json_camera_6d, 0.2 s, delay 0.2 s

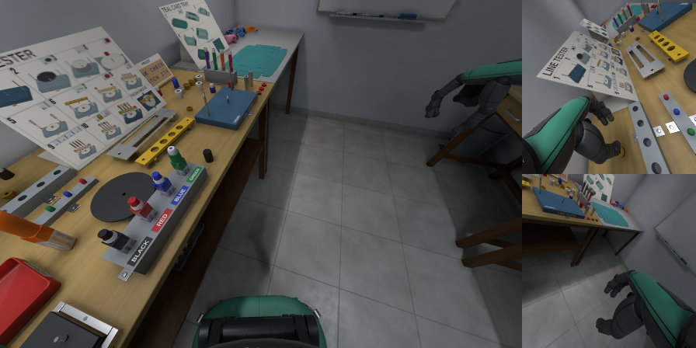R 409 -120 385, -1 63 78, -23 -76 61, 47, tips 15 16 125, 24 77 125, 6 78 125, -9 41 66, -21 39 60. L -648 -16 394, -2 59 81, -8 80 -59, 37, tips 15 -21 124, 23 -73 125, 6 -73 125, -10 -40 66, -22 -39 59. Base. Camera 424, 1 -62 -78
{"right": {"position": [0.409, -0.120, 0.385], "rotation": [-0.973, 0.174, -0.149, -0.229, -0.760, 0.608], "gripper": 0.047, "thumb": [0.015, 0.016, 0.125], "index": [0.024, 0.077, 0.125], "middle": [0.006, 0.078, 0.125], "ring": [-0.009, 0.041, 0.066], "little": [-0.021, 0.039, 0.060]}, "left": {"position": [-0.648, -0.016, 0.394], "rotation": [0.997, 0.074, -0.028, -0.076, 0.803, -0.592], "gripper": 0.037, "thumb": [0.015, -0.021, 0.124], "index": [0.023, -0.073, 0.125], "middle": [0.006, -0.073, 0.125], "ring": [-0.010, -0.040, 0.066], "little": [-0.022, -0.039, 0.059]}, "base": [0.000, 0.000, 0.000]}

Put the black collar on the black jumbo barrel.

{"right": {"position": [0.409, -0.121, 0.386], "rotation": [-0.973, 0.174, -0.149, -0.229, -0.760, 0.609], "gripper": 0.047, "thumb": [0.015, 0.015, 0.125], "index": [0.024, 0.077, 0.125], "middle": [0.006, 0.077, 0.125], "ring": [-0.009, 0.041, 0.067], "little": [-0.021, 0.039, 0.060]}, "left": {"position": [-0.697, -0.024, 0.412], "rotation": [0.974, -0.164, 0.154, 0.223, 0.794, -0.565], "gripper": 0.037, "thumb": [0.015, -0.021, 0.124], "index": [0.023, -0.073, 0.125], "middle": [0.006, -0.074, 0.125], "ring": [-0.010, -0.040, 0.065], "little": [-0.021, -0.039, 0.059]}, "base": [0.000, 0.000, 0.000]}
